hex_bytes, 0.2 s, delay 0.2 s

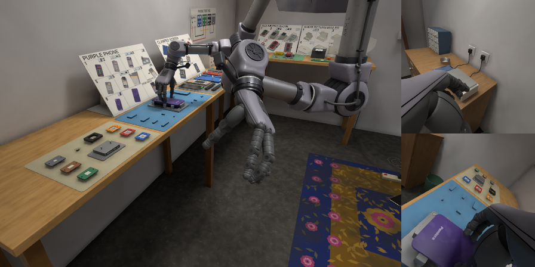R -167 412 1144, -1 100 -1, -45 -1 -89, 46, tips 15 16 124, 23 77 125, 5 77 125, -11 41 66, -27 38 60. L 49 252 370, -55 75 -37, -61 -5 79, 96, tips 15 12 123, 26 -105 124, 5 -106 125, -16 -106 122, -40 -102 103. Base. Camera 457, 0 48 88, 100 1 0

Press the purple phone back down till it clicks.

8057F9834800800800842800800800800800800800800800800800800800800800800800800800800800000800800800800800800800800800800800800800800800800800800
